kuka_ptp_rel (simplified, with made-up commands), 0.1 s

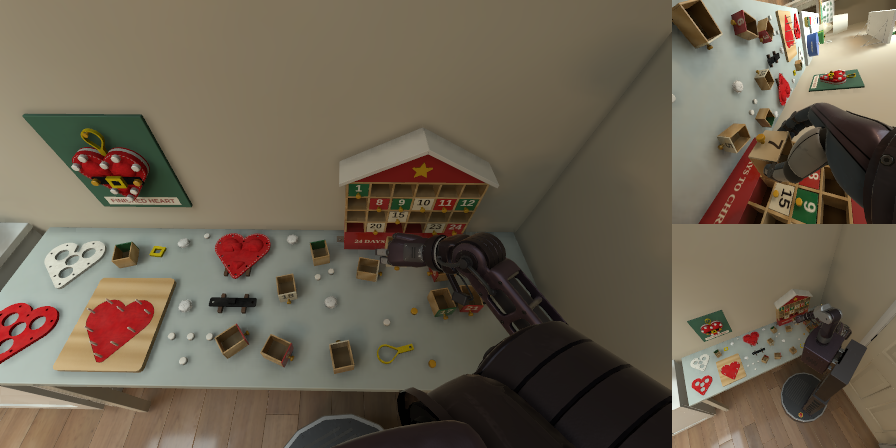R joints -25 36 20 122 -121 55 107, 377 -310 962, 50 -28 -82, 48 88 0, 41, tips 13 12 104, 20 65 106, 5 65 105, -9 35 47, -18 35 43. Torso joints 807. Base. Head -26 52. Camera 117 -36 1521, 56 -27 -78, -44 -90 0

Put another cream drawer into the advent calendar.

PTP_REL {A1 5.30, A2 -0.49, A3 -3.49, A4 -0.86, A5 -2.30, A6 1.90, A7 2.28}
GRIP(26.3)
